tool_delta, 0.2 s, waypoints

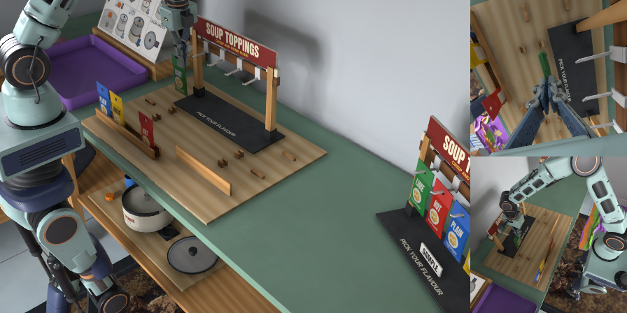R -162 826 1616, 2 100 1, 74 -2 67, 1. Base. Camera 1050, 0 59 80, 100 0 0

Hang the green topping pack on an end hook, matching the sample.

R502533502498500500499 B500500500
